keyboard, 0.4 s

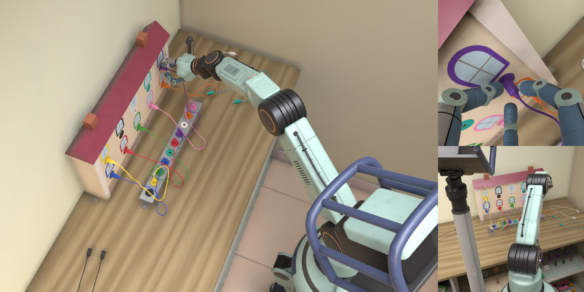R -117 1414 1111, -67 61 42, 66 75 -3, 25, tips 0 -19 146, 19 11 146, -18 10 147. Base. Camera 2420, 4 87 49, 100 -4 0

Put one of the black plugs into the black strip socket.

> d30 r12 s23 i5 q9 l7 thumb 0 -1 1
